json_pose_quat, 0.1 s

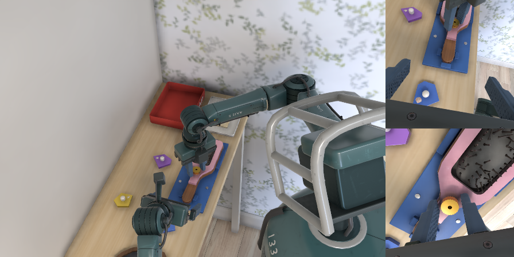R 454 -260 44, 0 1 -100, -52 -85 -1, 32. L 426 -94 110, 11 -73 -68, -99 -14 -1, 110. Base. Camera 21 513 1170, 34 -59 -73, -89 -45 -4
{"right": {"position": [0.454, -0.260, 0.044], "rotation": [0.005, -0.962, 0.273, 0.000], "gripper": 0.032}, "left": {"position": [0.426, -0.094, 0.110], "rotation": [0.258, 0.691, -0.601, 0.307], "gripper": 0.110}, "base": [0.000, 0.000, 0.000]}

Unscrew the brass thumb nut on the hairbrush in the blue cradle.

{"right": {"rotation": [0.005, -0.863, 0.505, 0.003]}, "left": {"rotation": [0.259, 0.691, -0.601, 0.308]}}
